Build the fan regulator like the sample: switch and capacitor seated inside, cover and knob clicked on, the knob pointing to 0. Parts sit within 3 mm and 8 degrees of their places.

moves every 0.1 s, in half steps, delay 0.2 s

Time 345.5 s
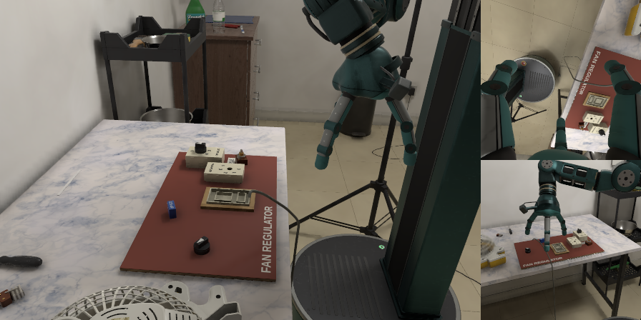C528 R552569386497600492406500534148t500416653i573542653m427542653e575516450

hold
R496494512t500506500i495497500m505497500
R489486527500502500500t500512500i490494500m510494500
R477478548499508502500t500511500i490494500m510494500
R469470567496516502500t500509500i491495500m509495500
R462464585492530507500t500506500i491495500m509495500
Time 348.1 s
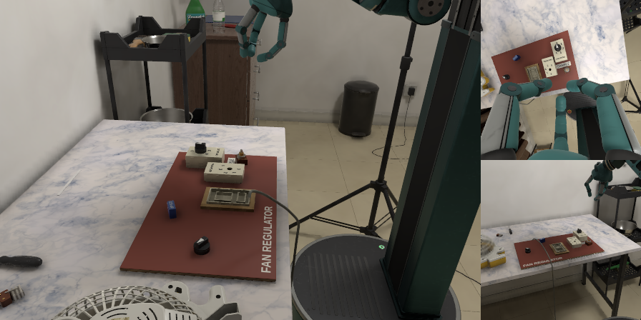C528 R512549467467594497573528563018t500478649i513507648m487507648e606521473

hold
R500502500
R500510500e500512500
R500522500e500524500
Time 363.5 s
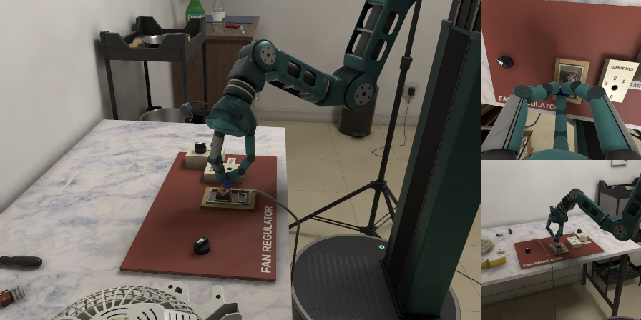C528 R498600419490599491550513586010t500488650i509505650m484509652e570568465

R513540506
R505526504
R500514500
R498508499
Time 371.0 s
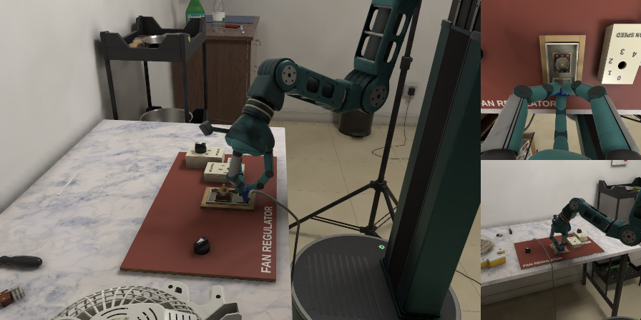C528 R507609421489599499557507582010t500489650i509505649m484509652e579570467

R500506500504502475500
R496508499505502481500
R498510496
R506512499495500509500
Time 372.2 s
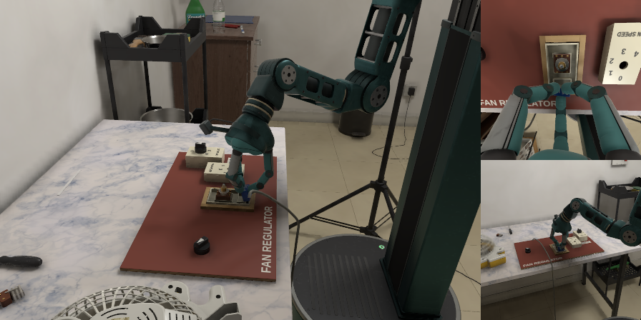C528 R507609421489599497558509581010t500489650i509505649m484509652e579570467

R501490498t500487502i513508503m493504501
R500492500i510506502
hold
hold
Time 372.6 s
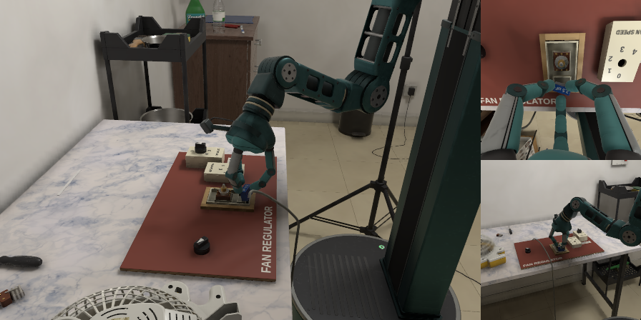C528 R508608421490599497558508581027t500478652i518510651m481511652e579570467

R498500499
hold
hold
R497502500500508487500
R495504503500518477500
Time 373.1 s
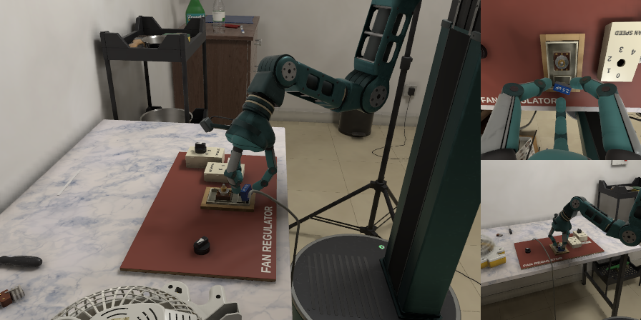C528 R507607421490599497558508581036t500474652i523513652m477513652e579570467

R492506504500522472500
R492508504501522470500m501500500
R492506504501522470500t500503499i495497498m505497498
R495506503500522472500t500501500i499499500m501499500
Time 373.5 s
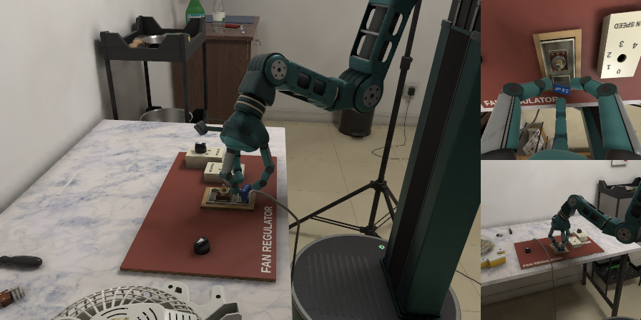C528 R507608421502600497566500575036t500474652i523513652m477513653e574569465

R497510503498514483500t500503499i496498499m504498499
R502512501499506494500t500499501i501501501m498501501
hold
R503504500
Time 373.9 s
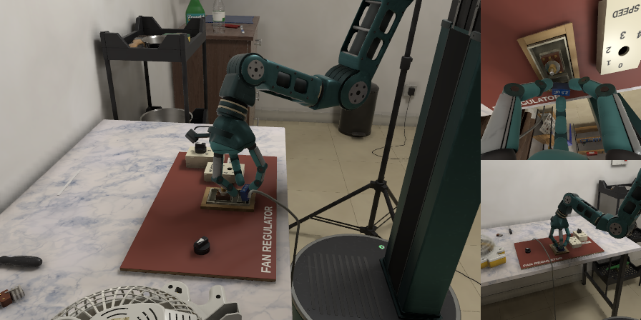C528 R506609422521598495575487565031t500476652i521512652m480512652e566567463

hold
Rt500506500i496498500m504498500
hold
Rt500506500i496498500m504497500
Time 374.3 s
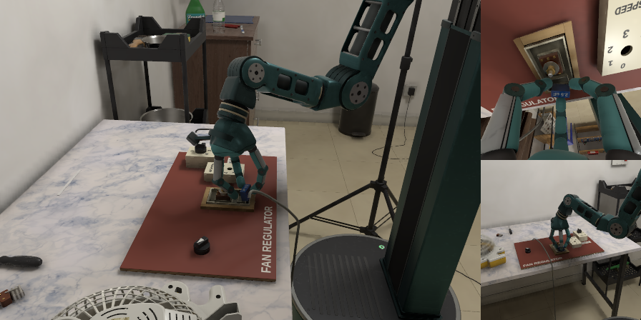C528 R507611422521598495575487564033t500475653i521512652m479512652e567567463

Rt500506500i496498500m504497500
Rt500506500i496498500m504497500
Rt500506500i496498500m502499500
Rt500502498i497499498m504498498
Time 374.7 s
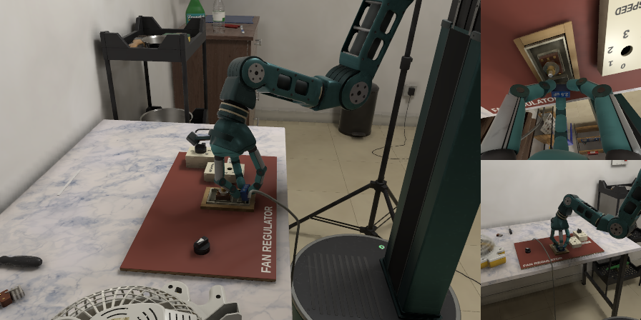C528 R507611422520598495575487565022t500482653i517510652m483510653e567567463

Rt500505497i494497497m508495496
R500500500t500506496i493496496m511494494
hold
hold
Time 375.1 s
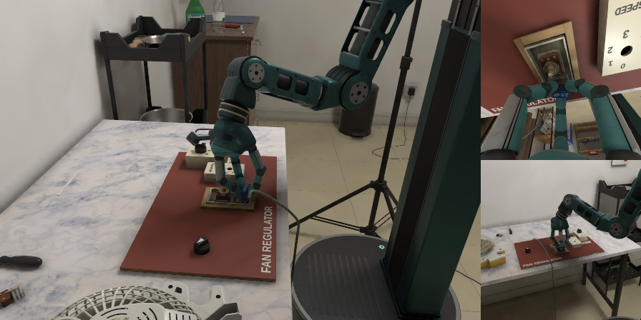C528 R507611422520598495575487565018t500485652i515508652m483510653e567567463

Rt500505498i495498498m510494496
Ri495498498
Ri495498498
hold
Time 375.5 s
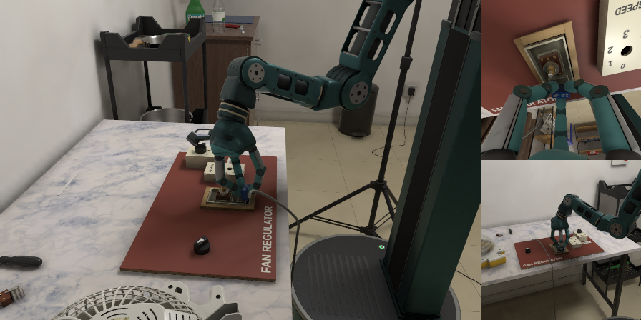C528 R507611422520598495575487565016t500486652i513508651m483510653e567567463

R500498500i495499498m510494495
R500494500i495499498
R498492499500494503500i495499498
R497494497501486508500i495499498
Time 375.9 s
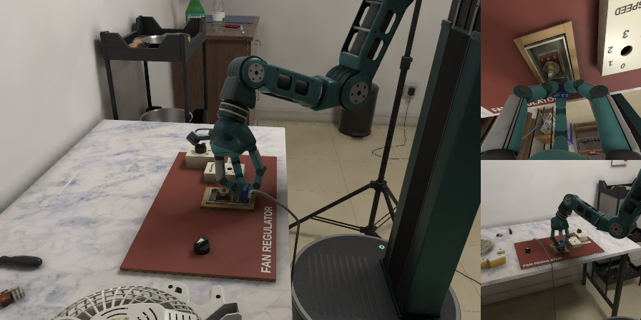C528 R507610422520598496575487565015t500486652i513507651m483510653e566567463

R496498499500480513500i495500498
R496500499499478514500i495500498
R496500499499478514500i495500498m510493494
R496500499499478514500i495500498
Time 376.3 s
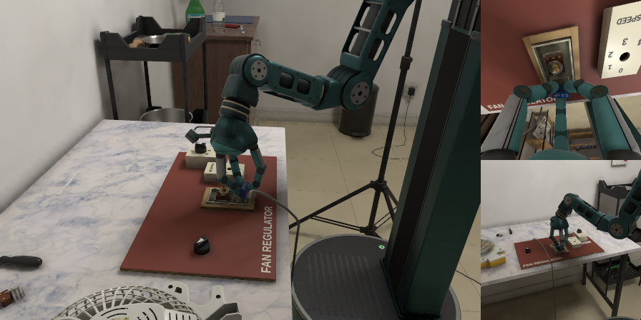C528 R506609422514599497569492572015t500486652i513507651m483510653e567567463

R496502499498482512500t499504498i495500498
Rt499504498i495500498
R500502500i495500499m511493495
R500502500i495501499m511493495
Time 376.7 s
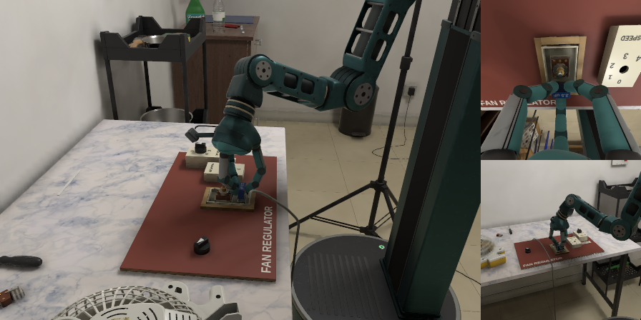C528 R505610421506600498559498581015t500486652i513507651m484510652e569568464

Ri495501499m511493495
Rt499504498i495501498
Rt499504498i495501498m511493494
R502502501497500507500t499504498i495501498m511493494
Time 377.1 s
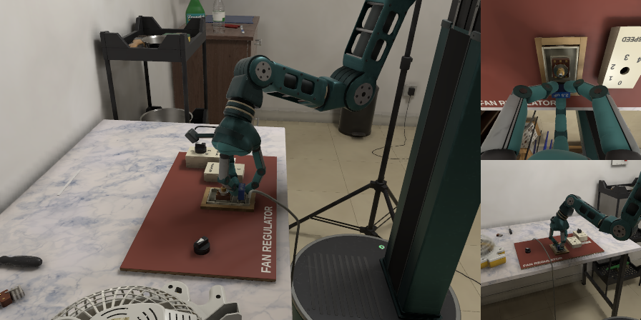C528 R505610421506600498559498581016t500486652i513508652m484510653e570568464

R504504501494502521500t499504498i495501498m511493494
R509504502492502522500t499504499i495501499
R509504505494502513500t499504499i495501499
R503506503501500498500i495502499
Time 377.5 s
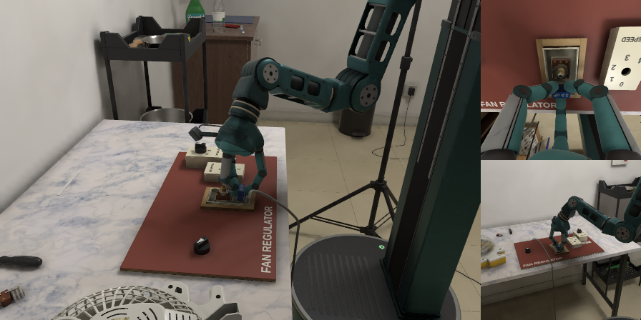C528 R505611421497600495559506580015t500486652i513508651m484509653e573569466

R494508498508500483500t499504498i495501498m511493494
R491508495509500479500t499504498i495501498m511493494
R494502498506500487500t499504498i495501498m511493494
Rt499504498i495502499m511493494
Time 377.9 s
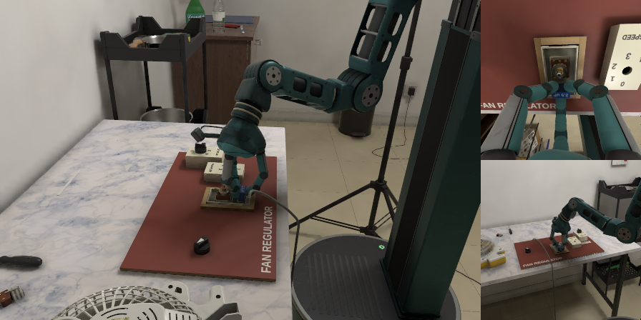C528 R505612421501600497559502580016t500486652i513508651m484509652e574569466

R502498501t499504498i495502499m511493494
Rt499504498i495502499m511493494
R500502500498500499500t499504498i495501498m511493494
R497502500495500496500t499504498i495501498m511493494
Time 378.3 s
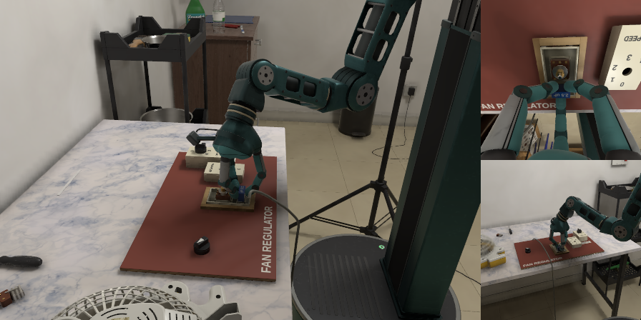C528 R505612421504600498559499580016t500486652i513508651m484509652e571568464

R497502500497500495500t500502499i498501499m505496497
Rt500500501i500500501m501500500
Rt500499500i501501500m499500500
Rt500498500i502501500m499501500
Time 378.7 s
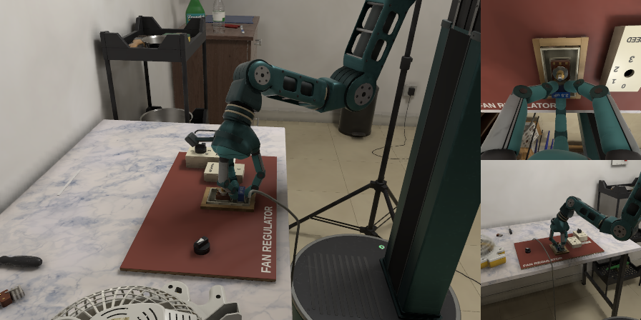C528 R504612421507600497559499580016t500486652i513508651m483510653e570568464

Rt500497500i502501500m499501500
Rt500497500i503502500m498501499
Rt500497499i503502500m498501499
Rt500496500
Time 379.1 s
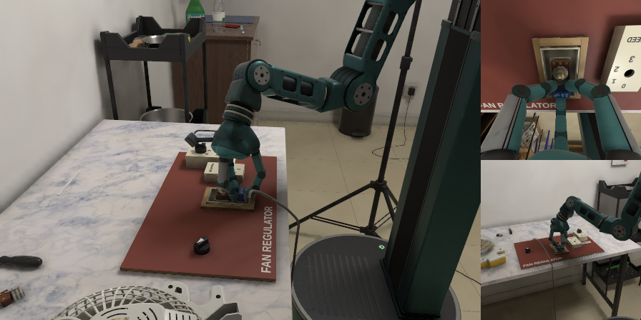C528 R504612421507600497559499580021t500483652i515509652m481511653e570568464

Ri502501501m501500500
Rt500497501
Ri501501501
Rt500499500
hold
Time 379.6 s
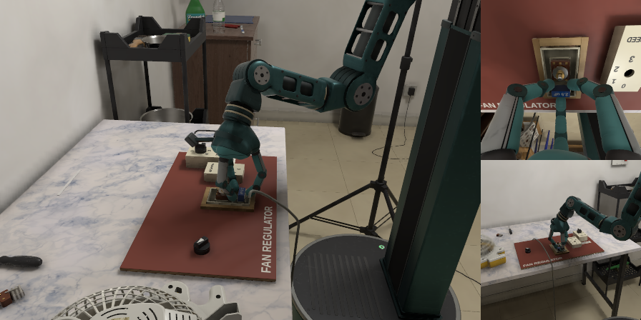C528 R504612421507600497559499580027t500478653i519511652m481511652e570568464

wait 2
R500496500
R500484500e502486501
R500468500e502468501
R500454500e500456500
R500444500e500456500
R500448500e500456500
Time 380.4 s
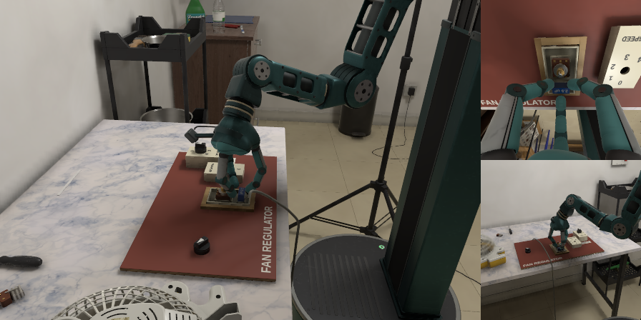C528 R504609421507600497559499580027t500478652i519511652m481511652e570565464

R500454500e500456500
R500458500e502456501
R500458500e502456501
R500456500e502456501
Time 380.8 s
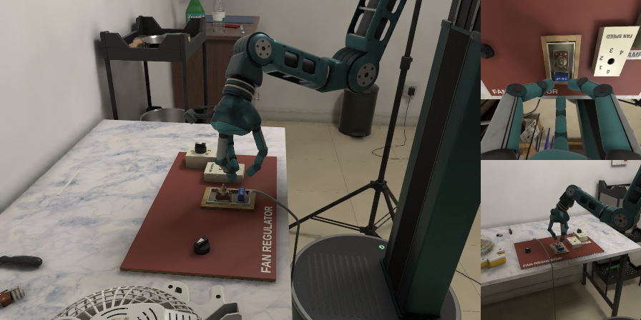C528 R505598421507600497559499580027t500478652i519511652m481511652e569556464

R500460500e502458501
R500468500e502458501
R500484500e503472503
hold
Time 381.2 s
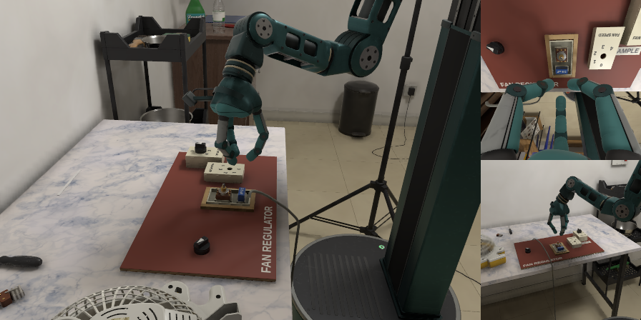C528 R505589421507600497559499580027t500478652i519511652m481511652e570547464

hold
hold
hold
R497502520497492510500t500498500i502501500m498501500
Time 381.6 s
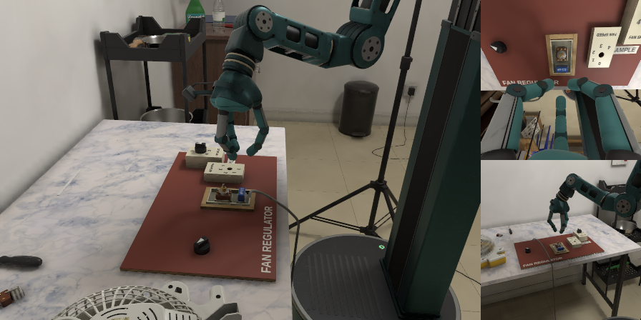C528 R505587421507600497559499580027t500478652i519511652m481511652e570543464

R496506540492482522500t500493500i507504500m494504500
R497510552489470540500t500487500i511507500m489506500
R498512550489458552500t500484500i515508500m486508500
R497518552498446557500t500483500i516509500m484509500
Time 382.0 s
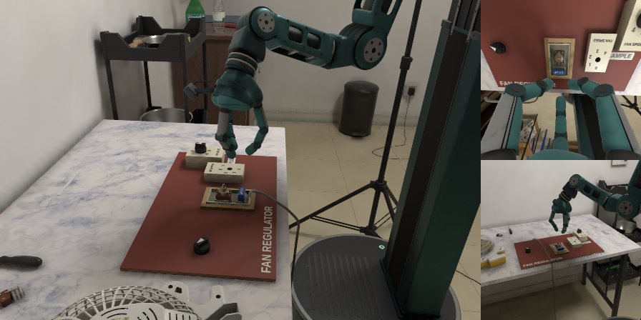C528 R504588425500600494554505584032t500476652i521512652m479512652e574544467

R493522553508436550500t500484500i515509500m485509500
R486524553522430530500
R483526550531428512500
R481526546532434505500
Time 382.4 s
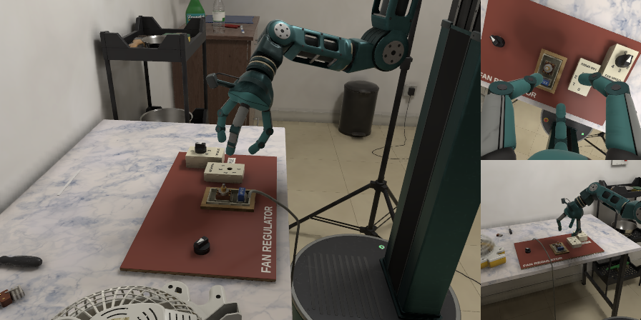C528 R502591436468594485516520597072t500455653i538522653m462522652e588547474

R486526540527444504500
R489522532519462505500
R491518524511478506500
R494510513505490504500
